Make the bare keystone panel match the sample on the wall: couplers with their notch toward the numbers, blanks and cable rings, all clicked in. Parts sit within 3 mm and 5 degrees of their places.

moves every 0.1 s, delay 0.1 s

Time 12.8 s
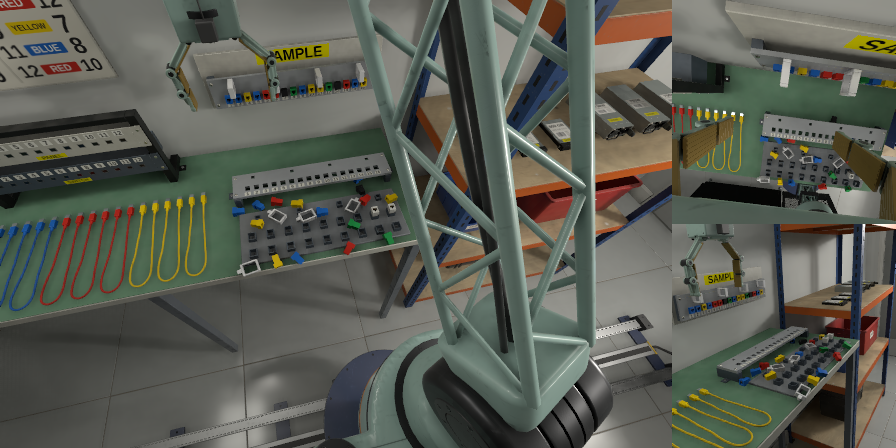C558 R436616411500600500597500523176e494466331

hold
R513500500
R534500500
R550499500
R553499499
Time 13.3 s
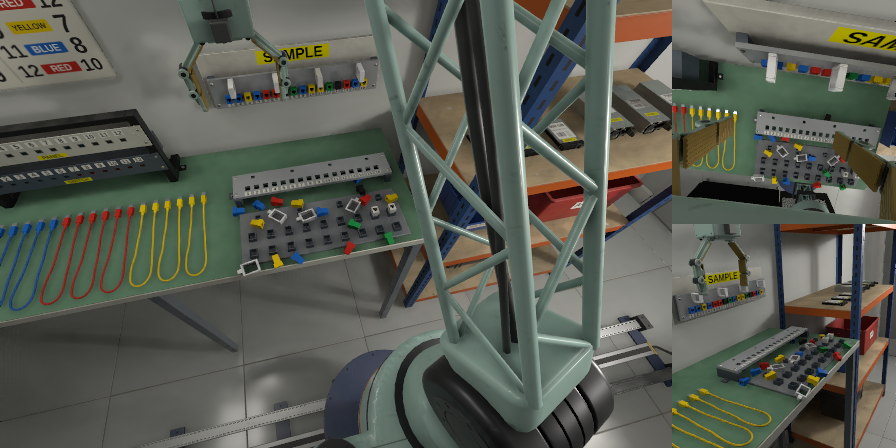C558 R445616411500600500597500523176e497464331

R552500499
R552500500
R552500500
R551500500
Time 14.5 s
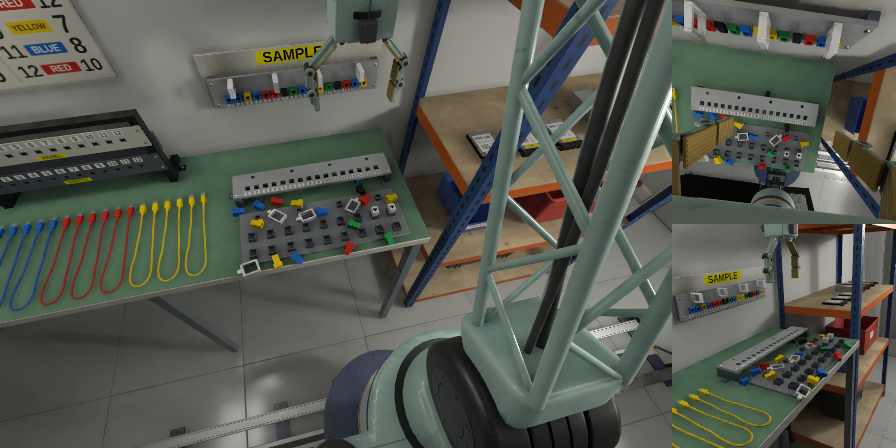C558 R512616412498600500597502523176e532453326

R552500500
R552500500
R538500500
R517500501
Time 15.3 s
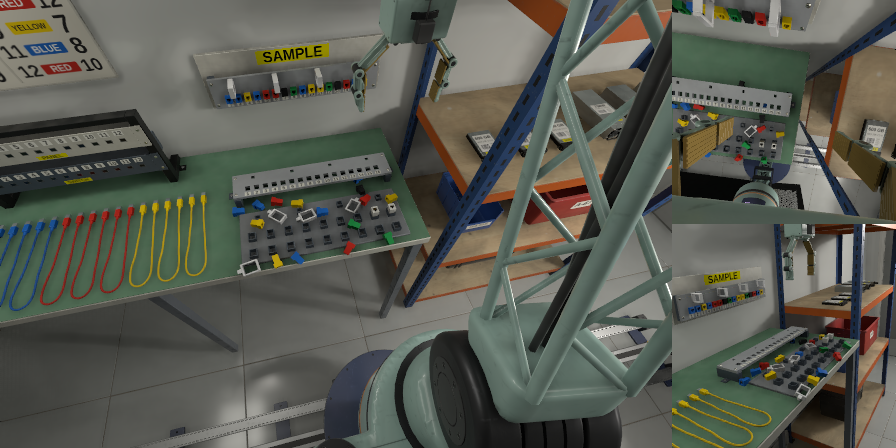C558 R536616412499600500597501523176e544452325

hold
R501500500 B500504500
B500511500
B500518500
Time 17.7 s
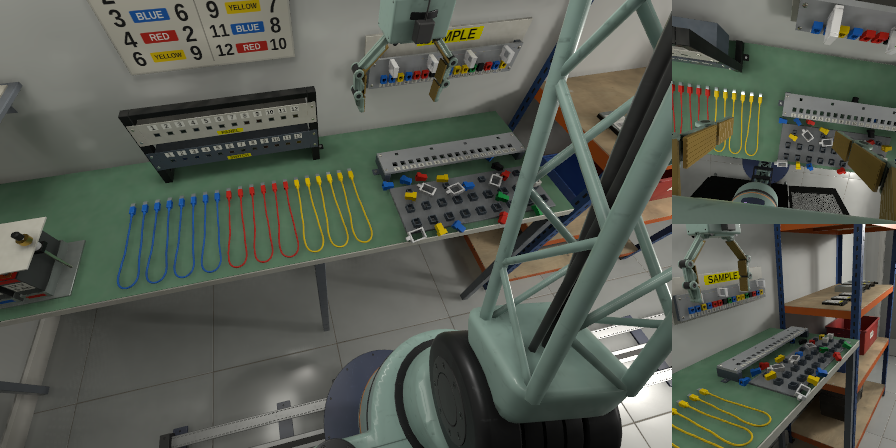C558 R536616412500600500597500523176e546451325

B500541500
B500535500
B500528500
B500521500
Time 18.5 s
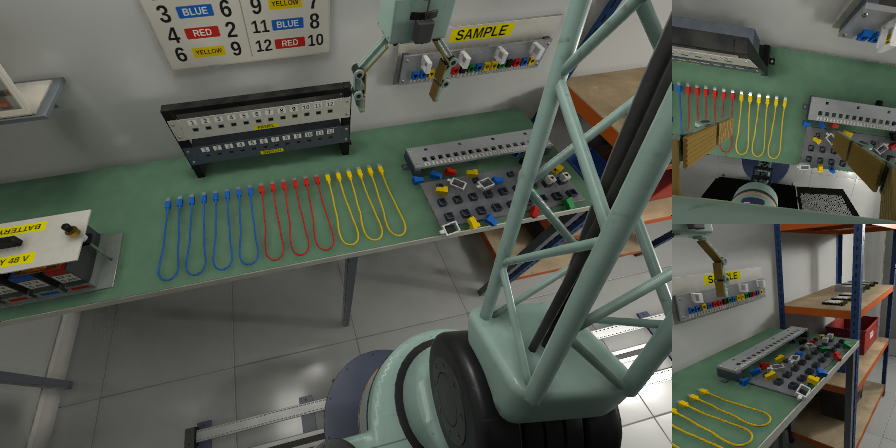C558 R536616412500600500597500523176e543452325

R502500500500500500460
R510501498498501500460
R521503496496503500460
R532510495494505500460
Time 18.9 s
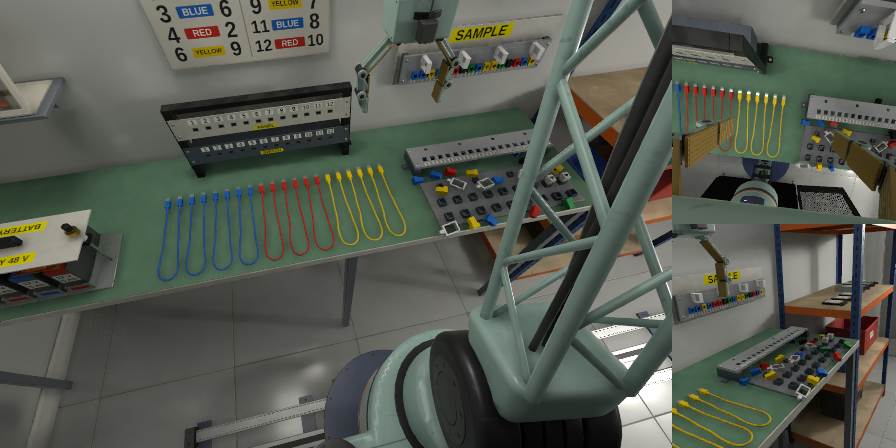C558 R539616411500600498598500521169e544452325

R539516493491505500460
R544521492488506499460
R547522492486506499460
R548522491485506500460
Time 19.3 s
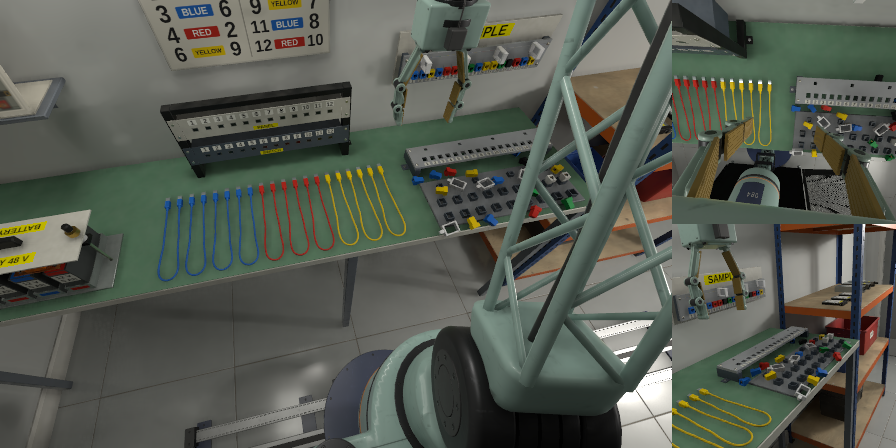C558 R557623408499599484599503513112e552456334

R549523491485505501460
R549523491484505501460
R549523491483505501460
R549523491483505502469
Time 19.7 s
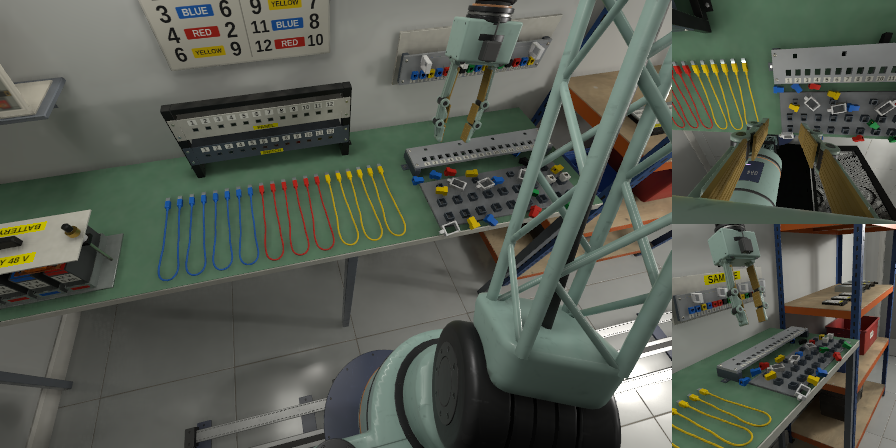C558 R578632405493593463600508503054e566469352

R549523491484505503500
R549523491484505504500
R549523491484505505500
R549524491484505505500
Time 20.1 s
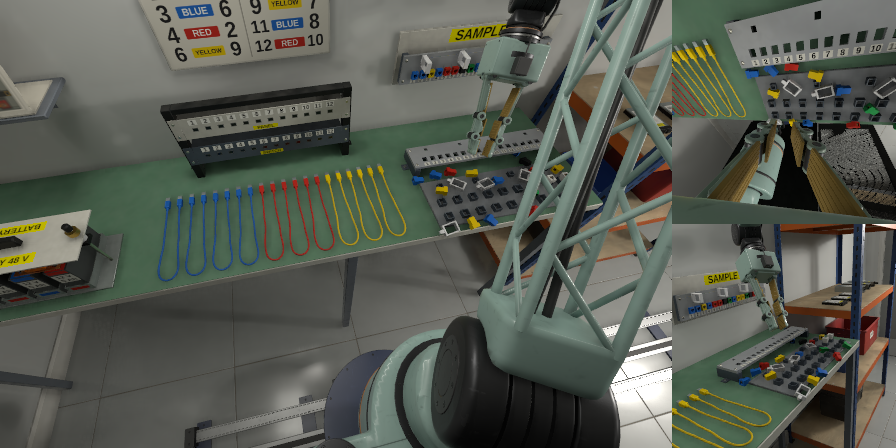C558 R599642401483581443599515492030e584487368

R549524490485504505500
R549524491487504506500
R548523491488505506500
R549523491489505505500
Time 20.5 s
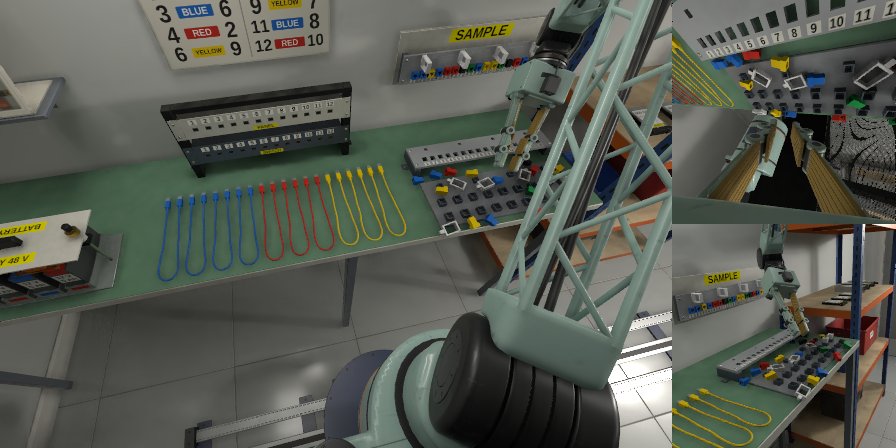C558 R620651398470565430595522480030e606511379

R548523491490505505500
R548523490492505505500
R547524491493505505500
R542522490495505504500
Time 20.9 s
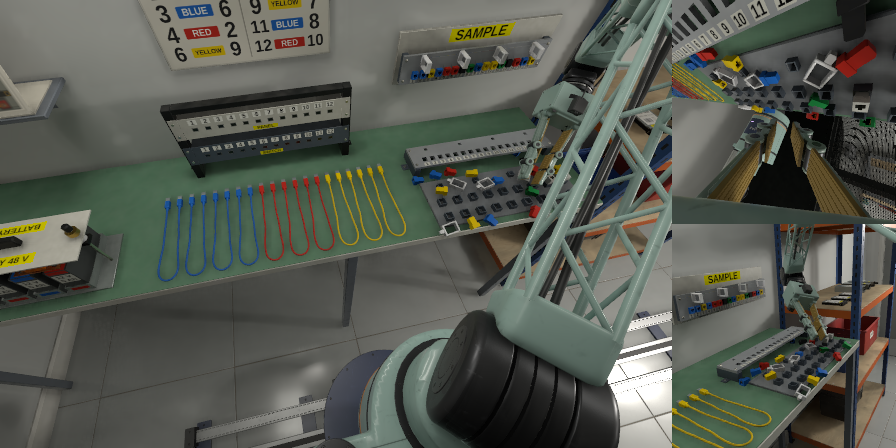C558 R641661394459553426591527469030e627534382

R534521489496504502500
R519517486496502502500
R507515486497500501500
R500508491498499500500
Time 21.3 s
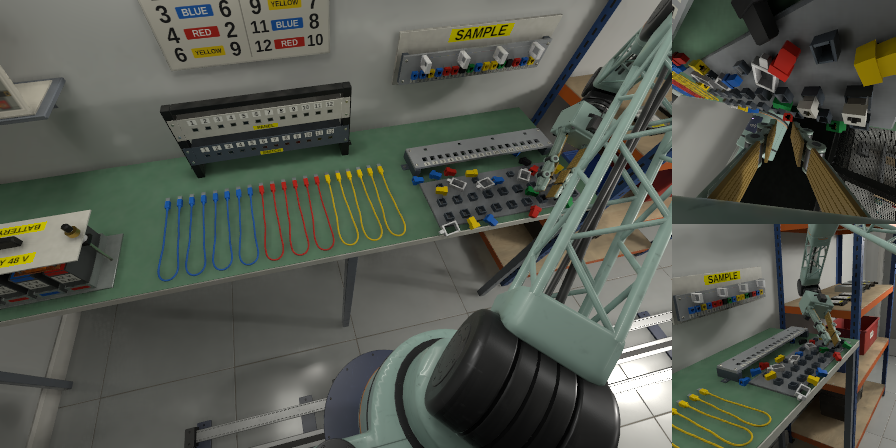C558 R653669389451546426587530461030e641551380

hold
R500500501
hold
R500501499500500500500
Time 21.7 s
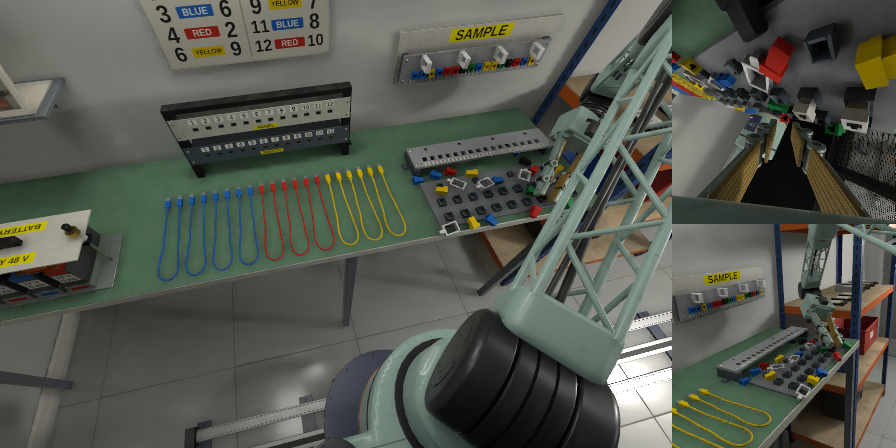C558 R653670388452545425587529461030e642553381

R498502496
R496504492
R493505490501500500500
R493506489
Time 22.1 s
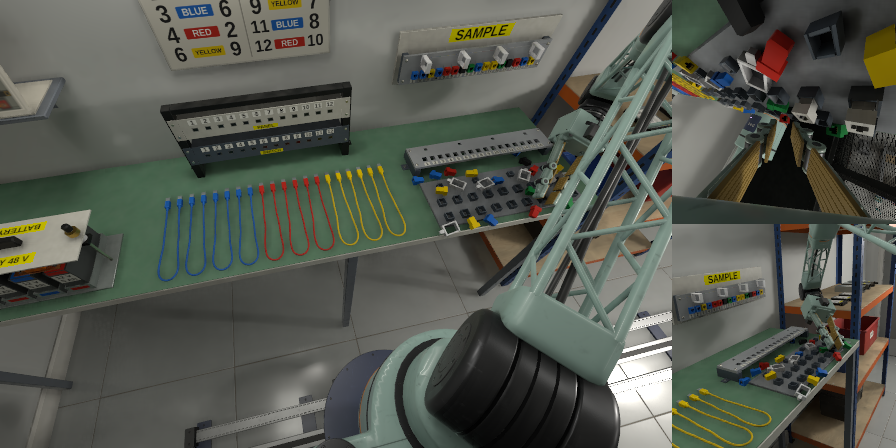C558 R651671385451545425587529461030e642552380

R494506491
R495505493
R497503495
R499501498
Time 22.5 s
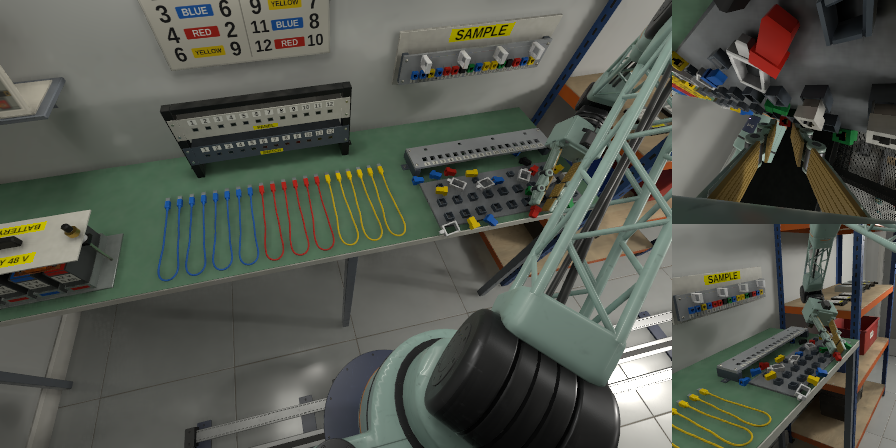C558 R649674381451545425587530461030e642550379

hold
hold
R500500500500500499483
hold
R500500500500500500500
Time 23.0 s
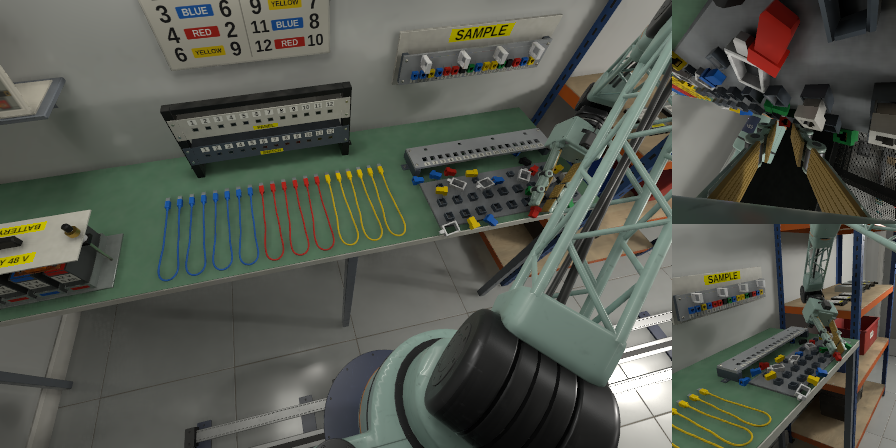C558 R649674381452546425587529461030e641549379

R500500500
hold
hold
R500494500501499500500
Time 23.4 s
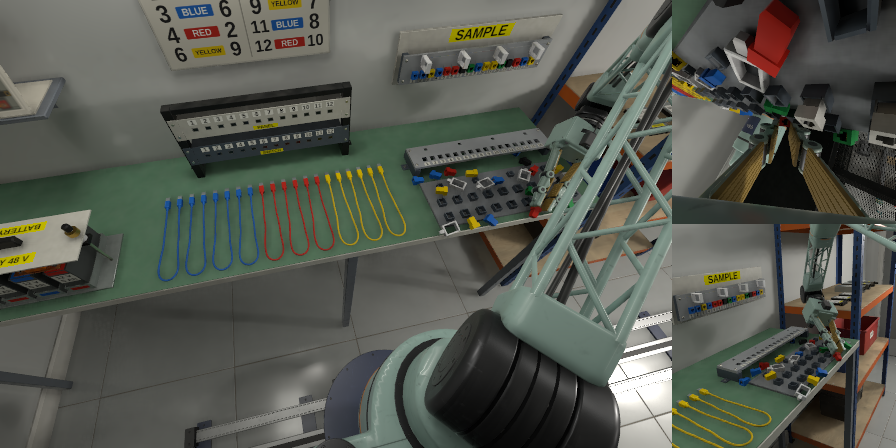C558 R649674381452546425587529461021e641549379

R499484500502498501500
R496476504504494502500
R491475509508489504500
R486478514510486505500
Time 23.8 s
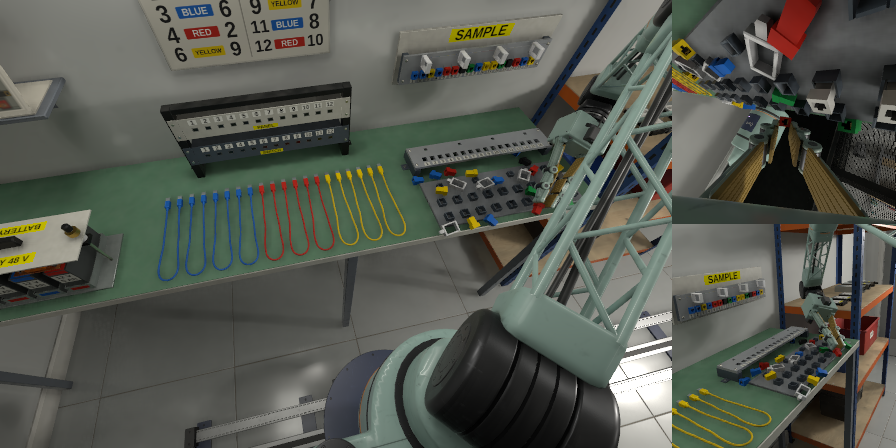C558 R648668382454547425588532466021e639543379

R484484516510485505500
R484489517510485505500
R485493516510486505500
R485495515511486505500
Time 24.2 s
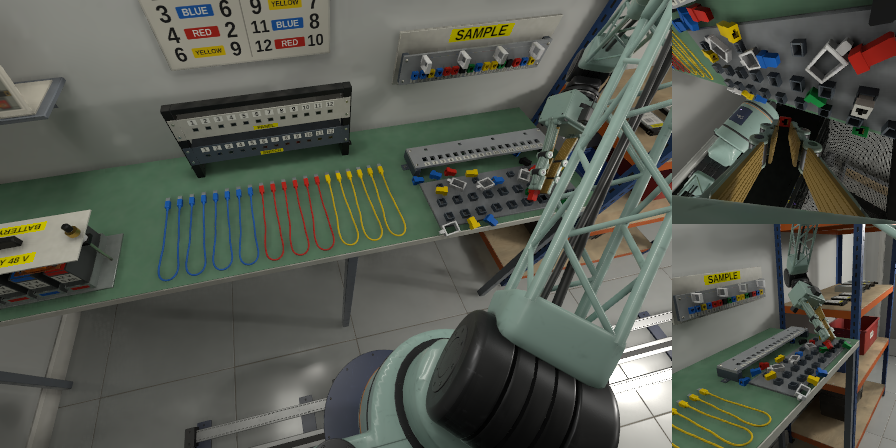C558 R642661388466556424590542491021e626530381

R485496515511486506500
R486496515511486506500
R487496514512486505500
R487496514512486505500
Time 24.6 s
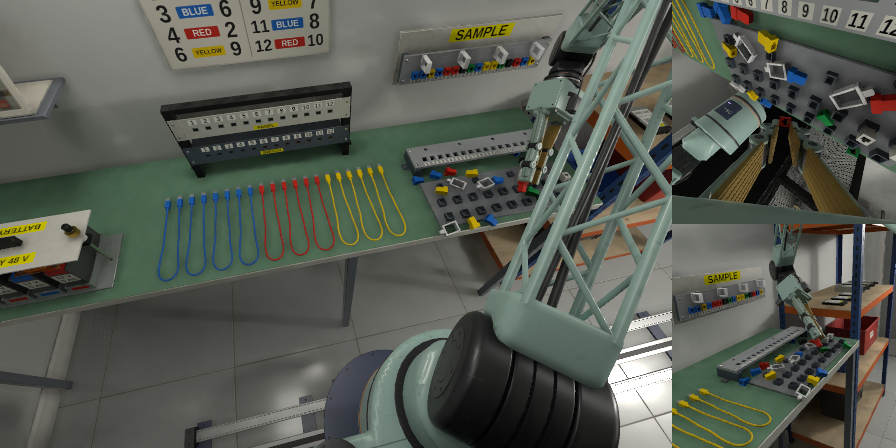C558 R635659394477565427585549517021e615521382

R487495514512486505500
R487496514511486505500
R487496513511486506500
R487497514512486506500
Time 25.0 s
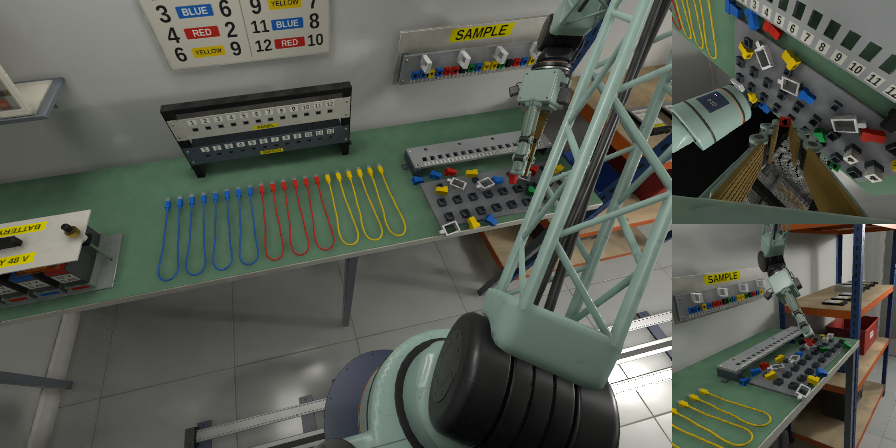C558 R629657400487574434574551543021e606511380

R487496513512487506500
R487496513512487505500
R487496513511486505500
R487496513511486506500
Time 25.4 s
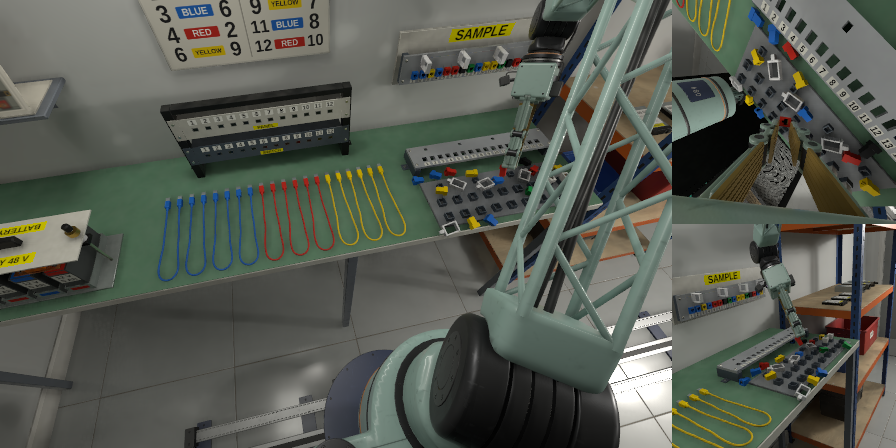C558 R624656406493584445558548566021e598501375

R487496514511486506500
R487496514512486506500
R487496514512486506500
R487496513512486506500
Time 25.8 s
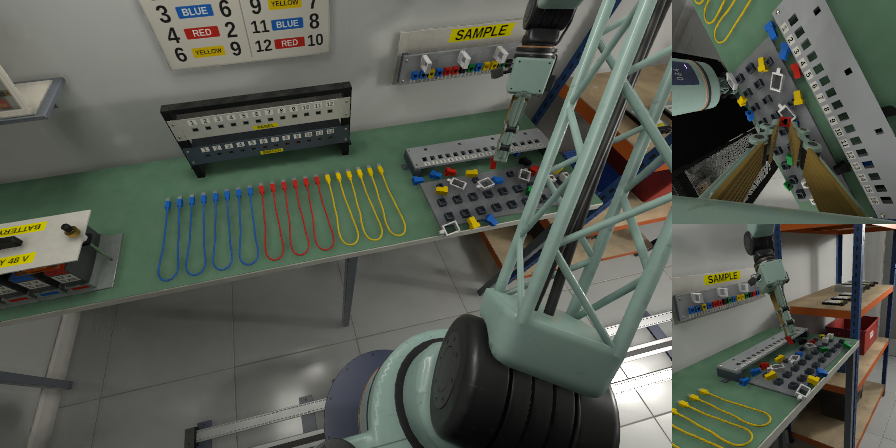C558 R618654412497591458538540583021e592493370

R486496514512486506500
R486496515511486506500
R485496516511486506500
R484497516511486506500
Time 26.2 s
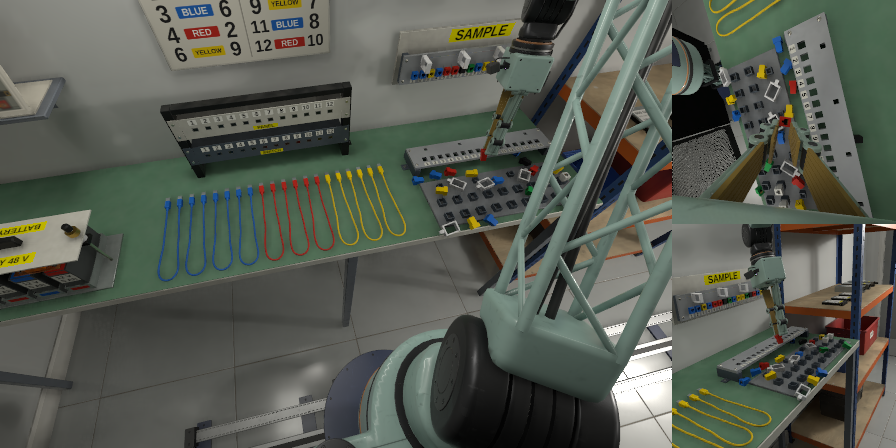C558 R612653418497596473516528595021e588485365

R483498516511486506500
R482501518512486506500
R481507519512486507500
R485513516510488506500
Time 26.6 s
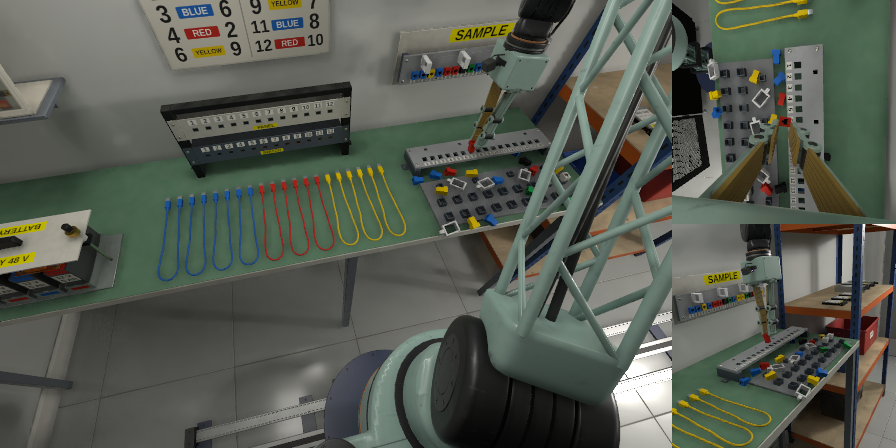C558 R604652425493599487492513599021e585481362

R491519510508491505500
R496518504505495504500
R499509500503498502500
hold
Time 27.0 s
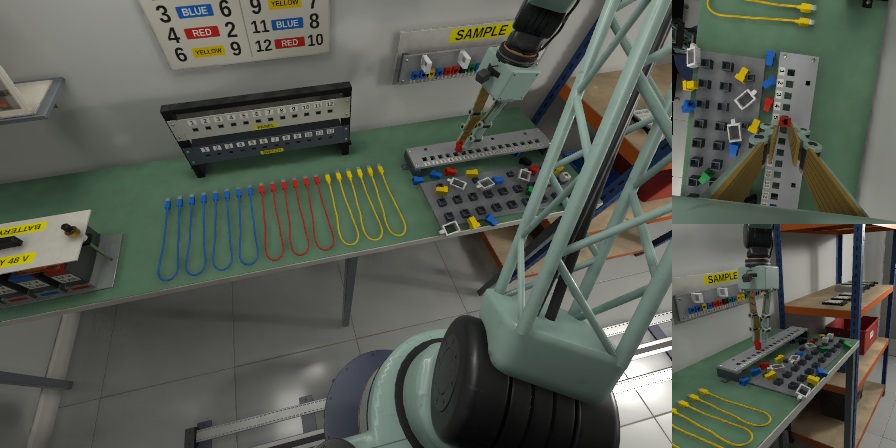C558 R600659430488599496477501597021e586483363

hold
R500501500
hold
hold
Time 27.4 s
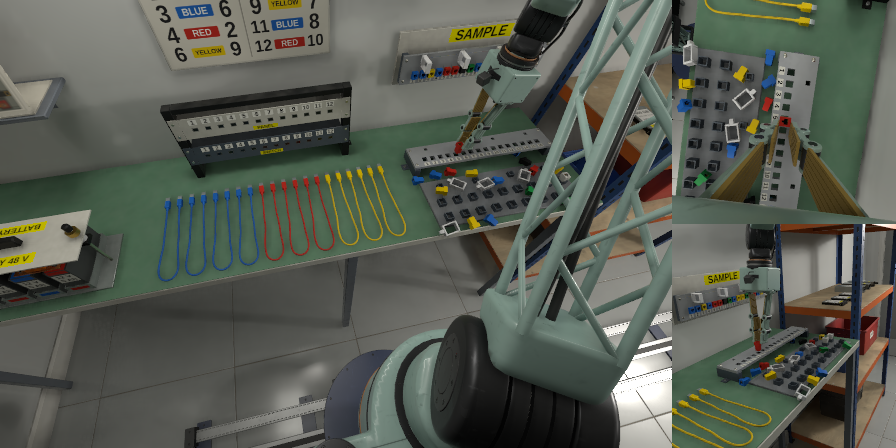C558 R600659430487599497477500597021e586483363

hold
R499501500
hold
hold
hold
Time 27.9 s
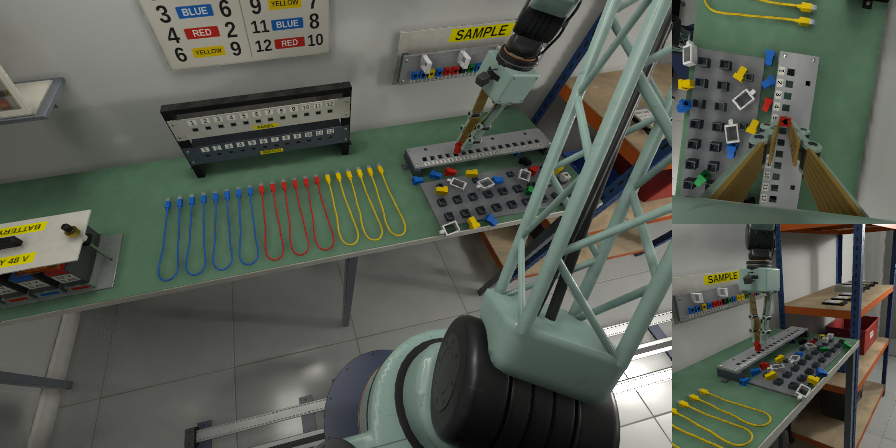C558 R599660430487599497477500597021e586483363

R500501500
R500503499500500501500
R500504499
R500505500
R500508500
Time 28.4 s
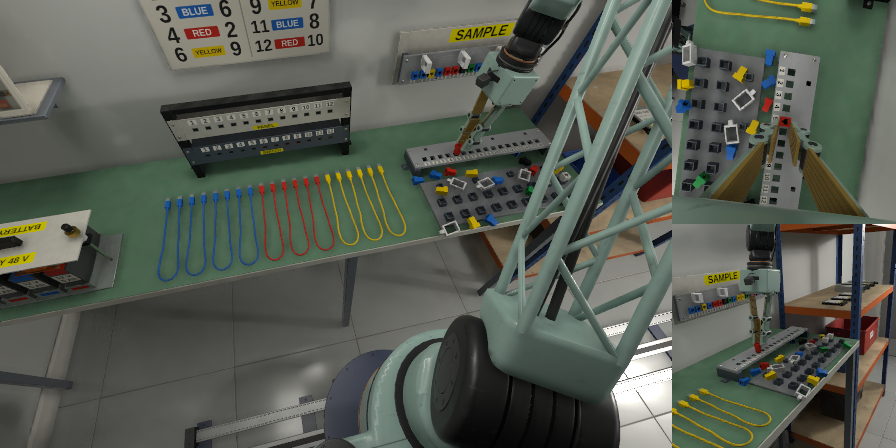C558 R599661429487599497477500597021e587484364

R500510500
R500511500
R500510500
R500507500
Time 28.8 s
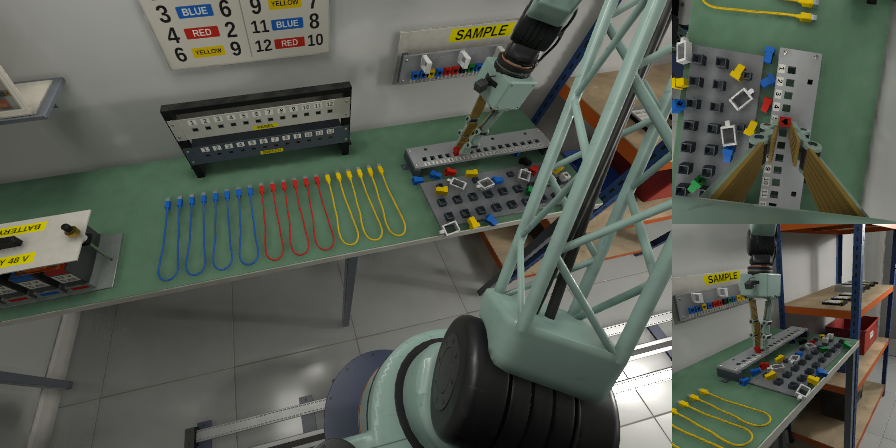C558 R599665430487599497477500597021e588486366

hold
hold
hold
hold
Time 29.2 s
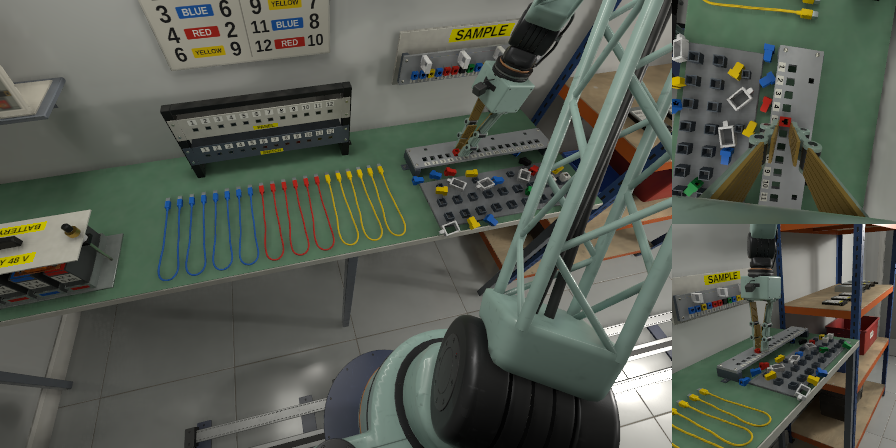C558 R599666430487599497477500597021e588487367

hold
hold
R501499500
hold
hold
R500500500
hold
R500500500500500500510
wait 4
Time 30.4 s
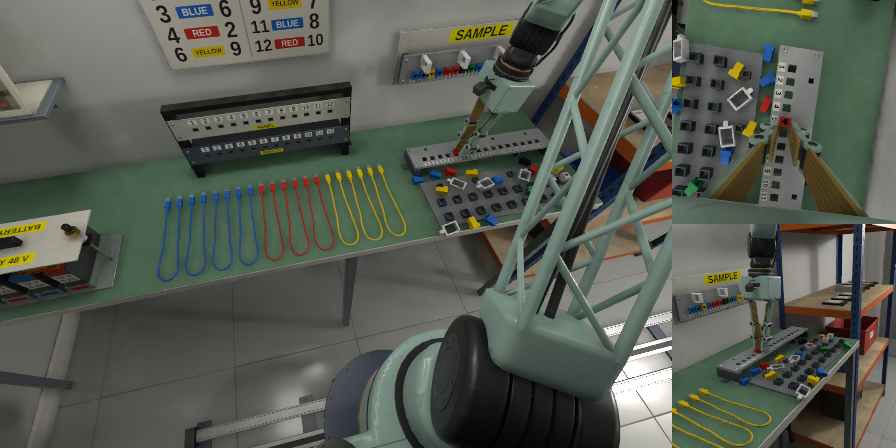C558 R600666430486599497477500597021e588487367

hold
hold
hold
R500496498500501499500
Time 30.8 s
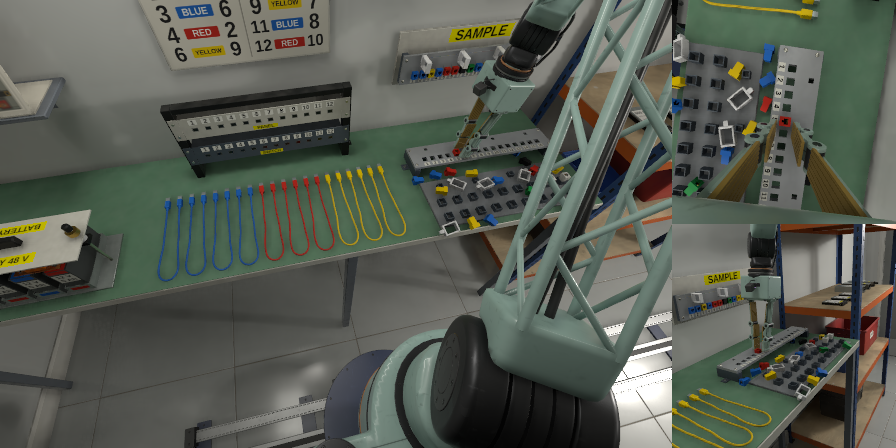C558 R600666430486599497477500597031e588487367

R501488494500503497500
R500486485500506494500
R499491476500510490500
R499497471499512488500
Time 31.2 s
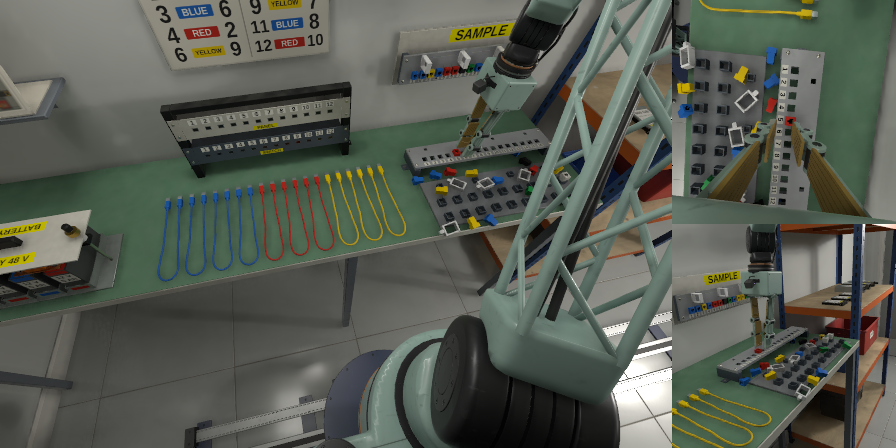C558 R600662425492600498484500599031e586482363

R499499473499512487500
R499500477499511487500
R498501480499511488500
R498501481499511488500
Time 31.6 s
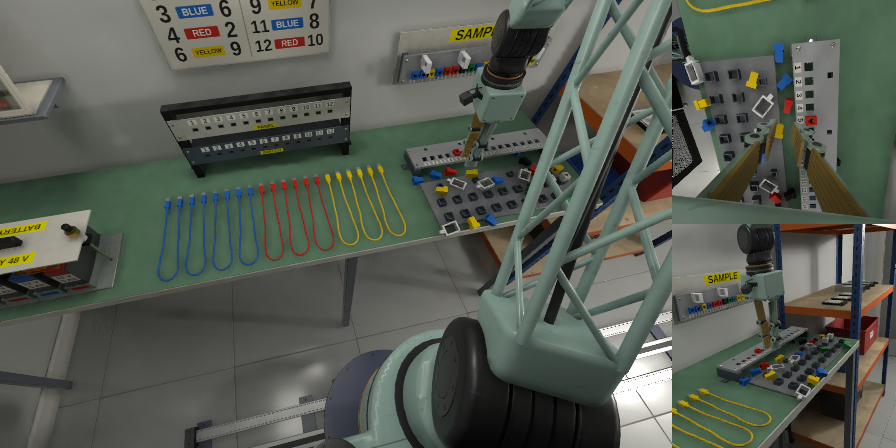C558 R599662414509600499502501600031e577476358

R499502482498511488500
R498501483498511488500
R499501482499511488500
R499501480499512487500
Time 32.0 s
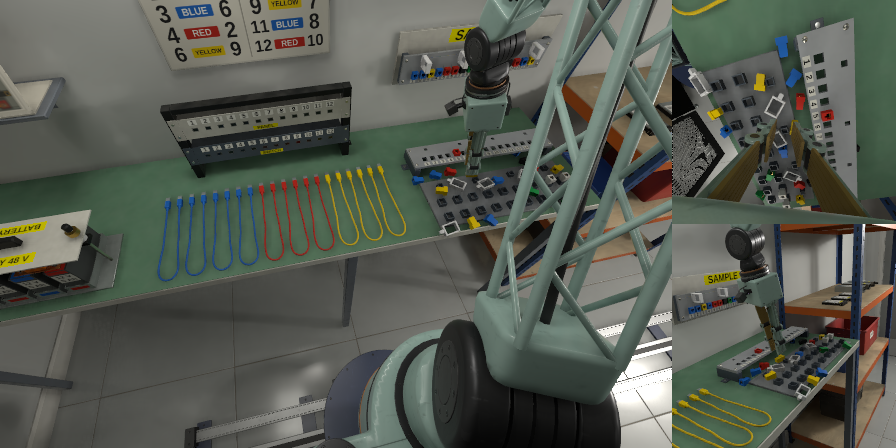C558 R599662406525597496518500598031e569474358

R499501479499512487500
R499502480499513486500
R499502479499513486500
R498502479498513486500
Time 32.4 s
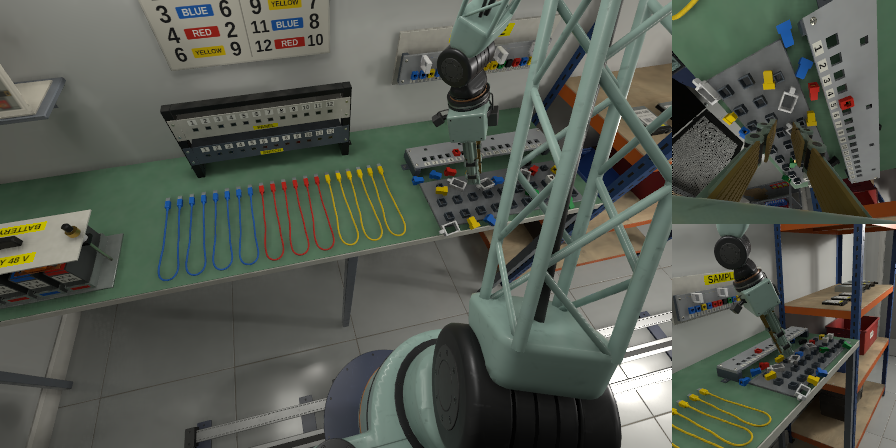C558 R599663398541591490536494593031e561476361

R499501477498513486500
R499501477499513486500
R499502476499513486500
R498502475499514486500
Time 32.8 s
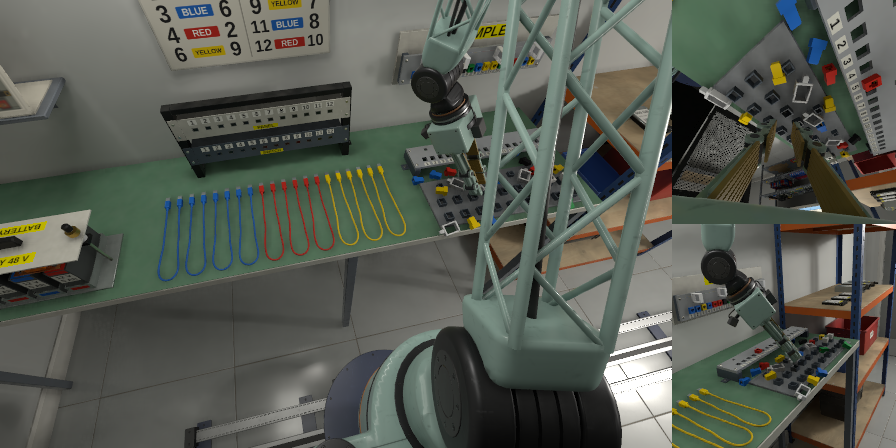C558 R598663388555581481551486585031e552481367

R499504472498513486500
R501505470498513487500
R505508474499510490500
R509511481499506493500
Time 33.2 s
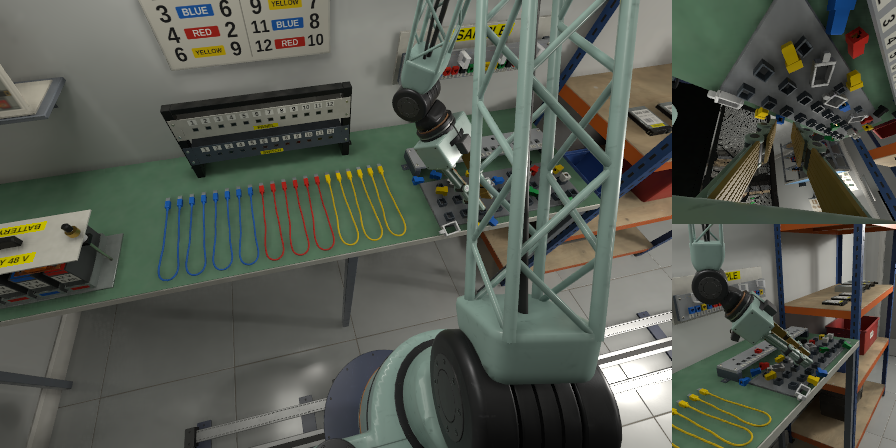C558 R599665376565570469562475574031e545489375

R507508490499503496500
R503504497499502499500
hold
hold
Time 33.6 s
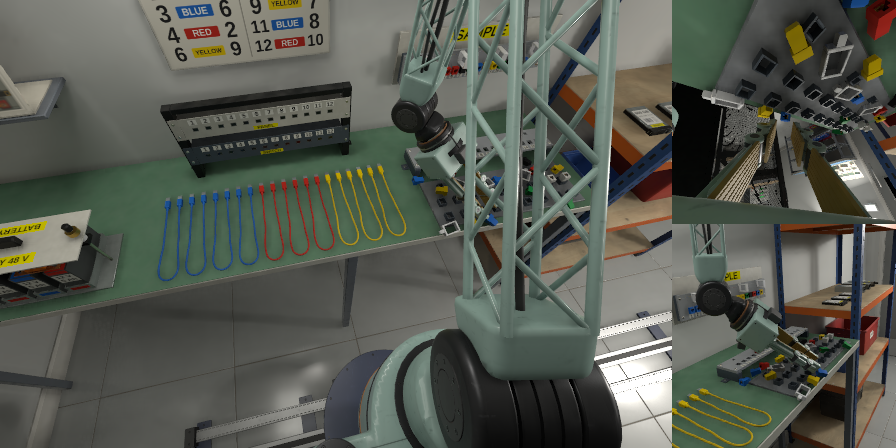C558 R601667372566567466564472571031e545495380

R503503499500500500496
R507507498499499500500
R509510497
R510510495
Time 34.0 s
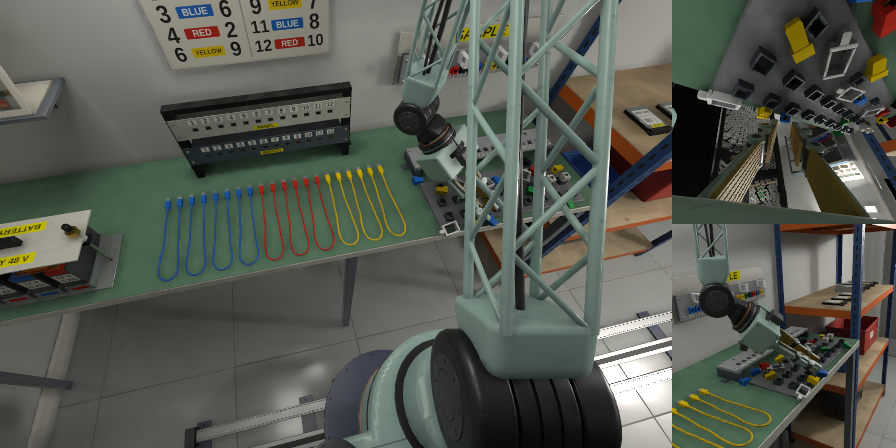C558 R603670372567566466564473572027e546496381

R509508495
R506507497
R503504498
R502502499
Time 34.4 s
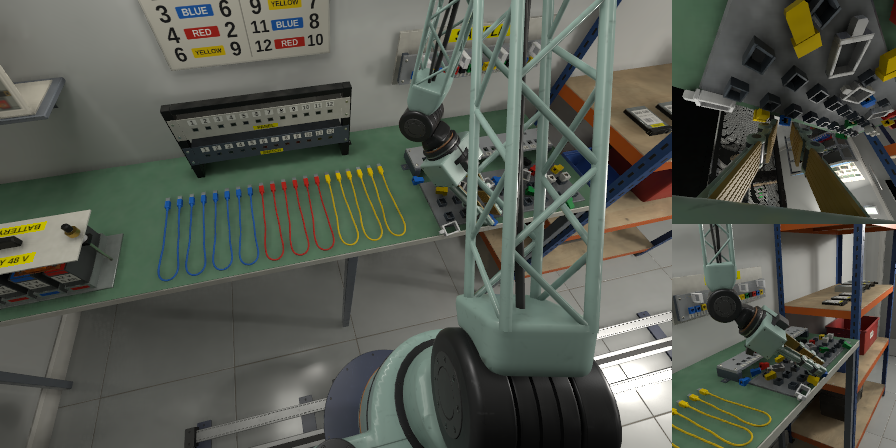C558 R606673370567566466564473572027e550500384

hold
hold
R500500500500500500486
hold
hold
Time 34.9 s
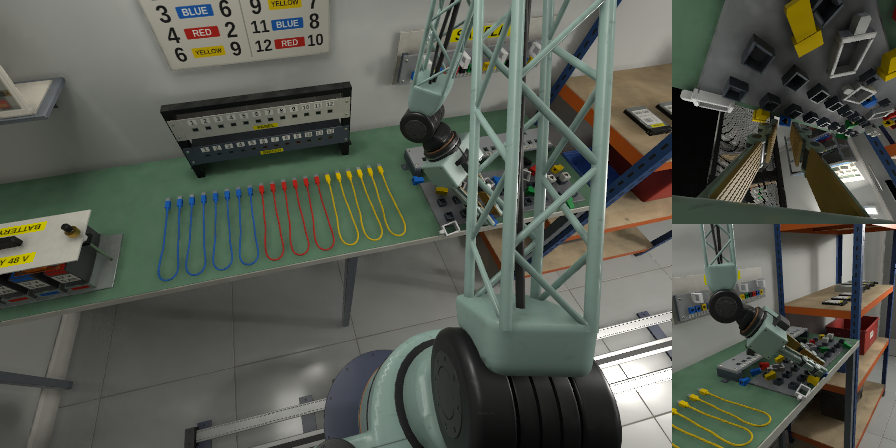C558 R606673370567566466564473572022e550500384

hold
hold
hold
R500494500501500501500
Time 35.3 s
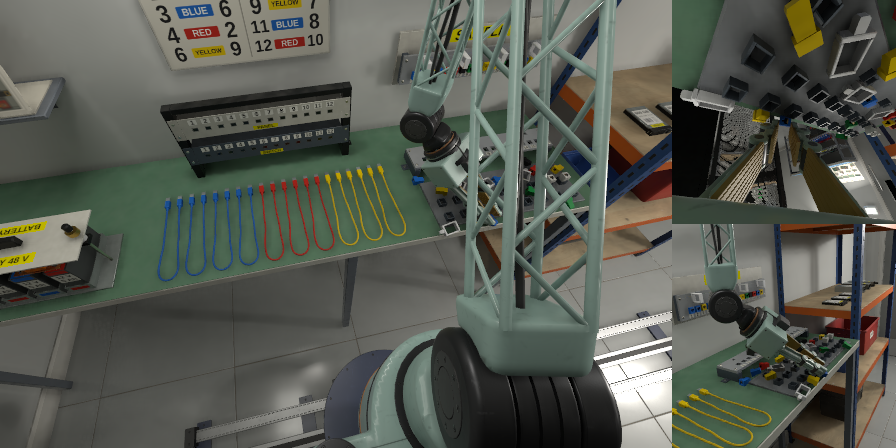C558 R606673370567566466564473572021e550500384

R500484500501499502500
R497476505500496505500
R493473513500492510500
R489476520500490513500
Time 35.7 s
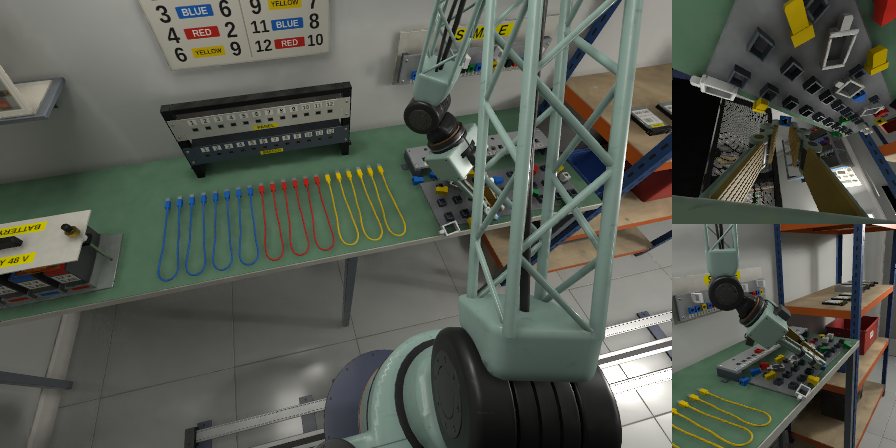C558 R605666371564570469562476575021e551492378

R487483524501490515500
R486491526501489516500
R487494525501489516500
R488496523502488516500
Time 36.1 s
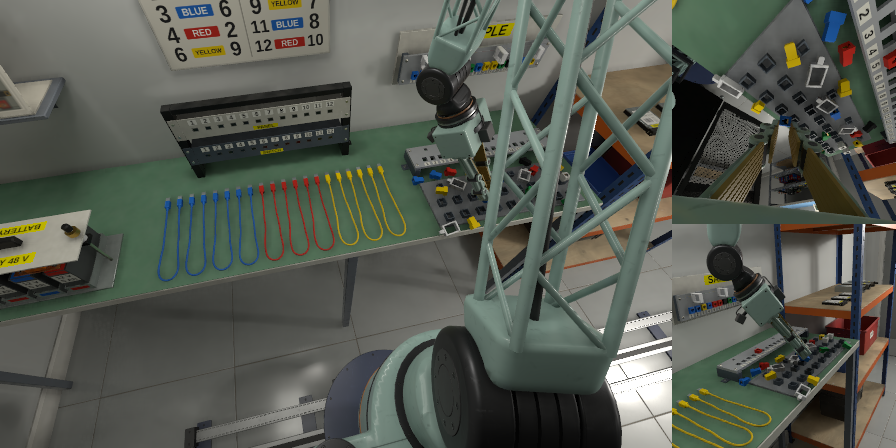C558 R600659382552583479552489584021e553478364

R488497522502488516500
R488497521502489516500
R488497522502489516500
R489497521502489516500
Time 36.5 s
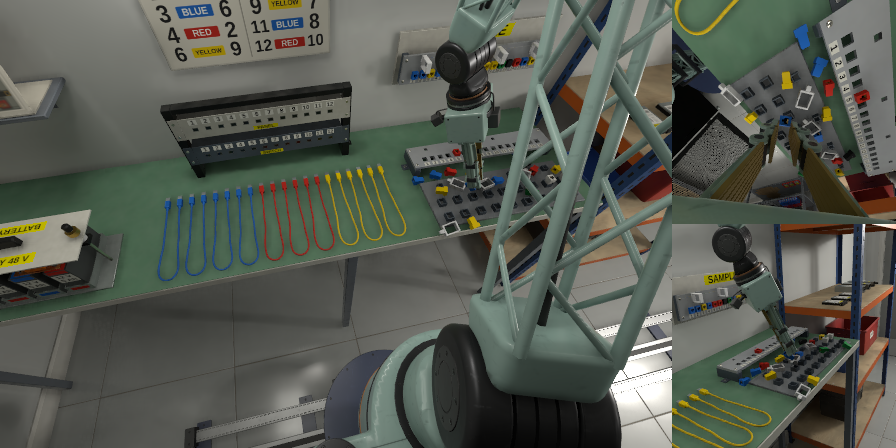C558 R594657391536592487539498592021e559471356

R489497520502489516500
R490497519501490515500
R490498518501490515500
R490499518502490515500
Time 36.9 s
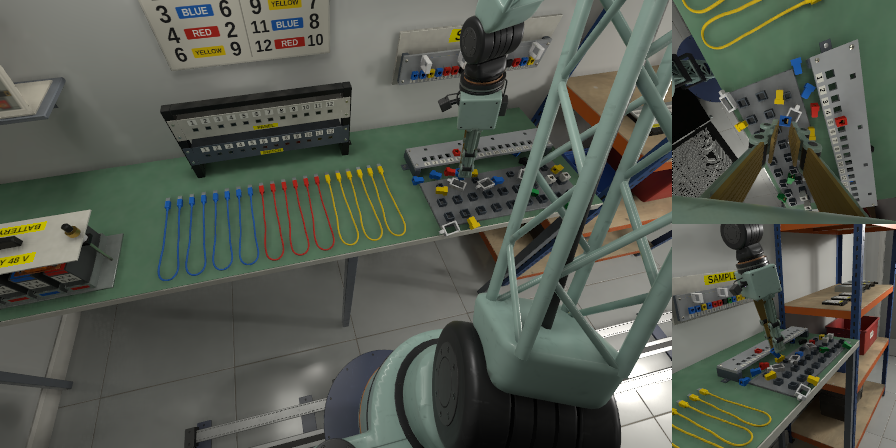C558 R590656399517598492523504597021e565468351

R490498518502490515500
R489498519502490515500
R488498521501490515500
R487498522501489516500
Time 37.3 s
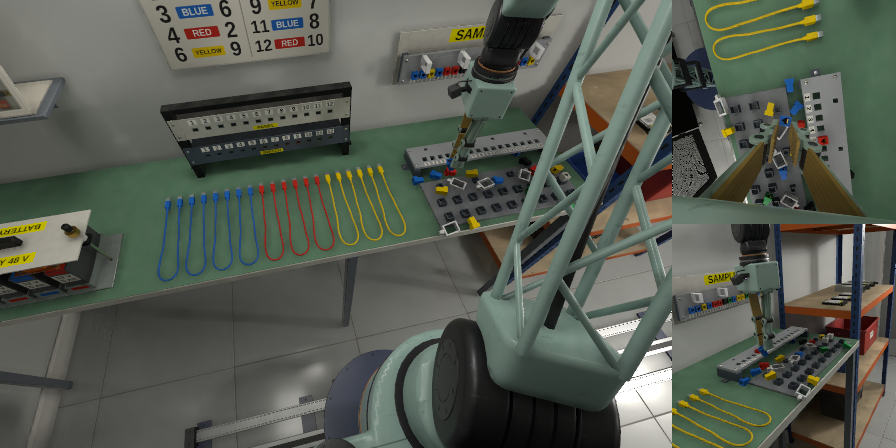C558 R585654407499600495507505600021e571469351

R486498525501489517500
R485499526502489517500
R484505527502489517500
R484511526502489517500
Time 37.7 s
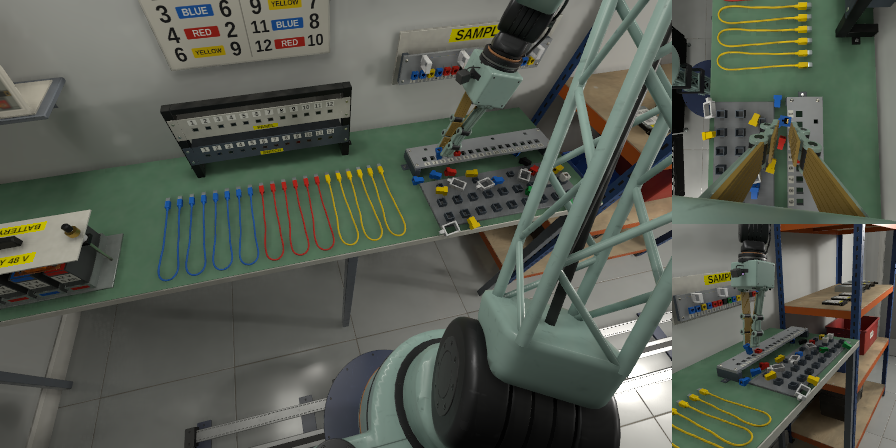C558 R579653417478597493489505599021e578474356

R489518519502492514500
R494521510502495510500
R497516503
R499507501501500502500
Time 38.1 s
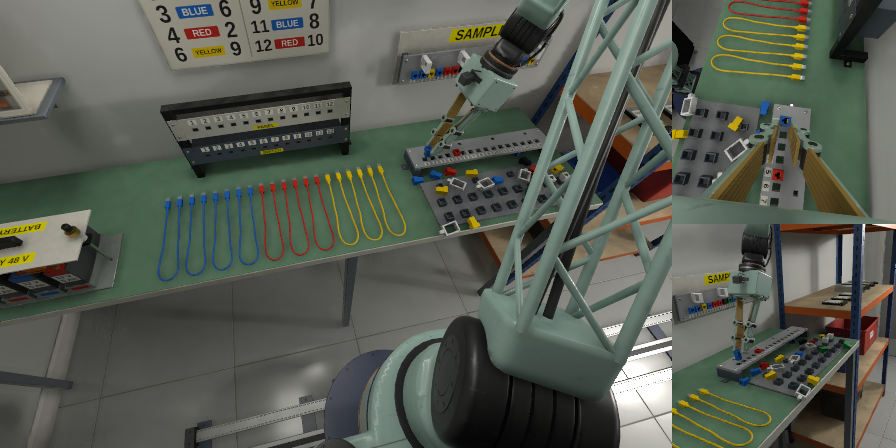C558 R575660424463592491477501597021e584485366

hold
R500500500
hold
hold
